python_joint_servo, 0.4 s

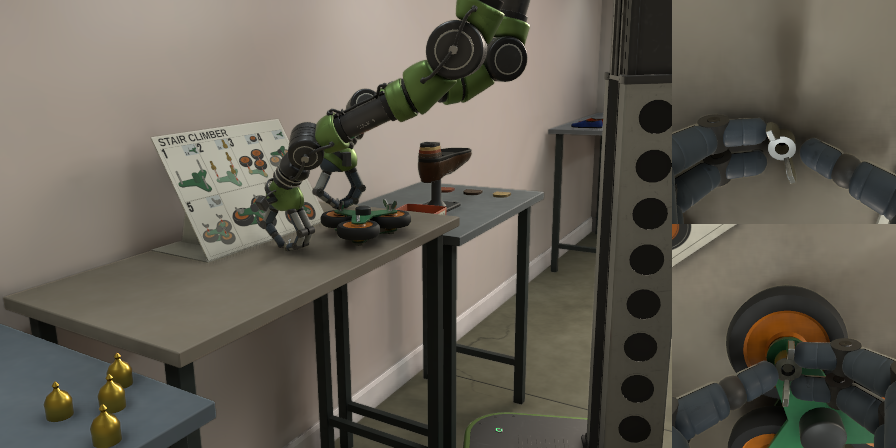R joints -25 9 72 16 -43 154, 521 10 61, 1 0 -100, -73 -69 -1, 8, tips 0 -12 130, 12 14 132, -12 11 131. L joints -4 20 46 29 -31 137, 604 160 4, 0 0 -100, 90 -44 0, 20, tips 0 19 130, 12 -18 131, -12 -18 131. Torso joints 820. Base. Camera 179 1483 398, 23 -94 -24, -97 -22 -4
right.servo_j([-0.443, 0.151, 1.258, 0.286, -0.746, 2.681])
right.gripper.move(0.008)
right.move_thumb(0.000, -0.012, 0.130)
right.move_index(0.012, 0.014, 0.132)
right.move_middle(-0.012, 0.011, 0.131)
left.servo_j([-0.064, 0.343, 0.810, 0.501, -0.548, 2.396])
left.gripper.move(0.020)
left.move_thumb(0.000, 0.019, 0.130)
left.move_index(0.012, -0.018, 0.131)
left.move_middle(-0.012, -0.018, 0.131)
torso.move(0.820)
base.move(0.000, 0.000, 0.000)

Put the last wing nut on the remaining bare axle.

right.servo_j([-0.443, 0.152, 1.256, 0.286, -0.745, 2.680])
right.gripper.move(0.000)
right.move_thumb(0.000, -0.009, 0.128)
right.move_index(0.012, 0.008, 0.128)
right.move_middle(-0.012, 0.009, 0.130)
left.servo_j([-0.064, 0.344, 0.809, 0.501, -0.547, 2.396])
left.gripper.move(0.005)
left.move_thumb(0.000, 0.011, 0.130)
left.move_index(0.012, -0.011, 0.131)
left.move_middle(-0.012, -0.010, 0.131)
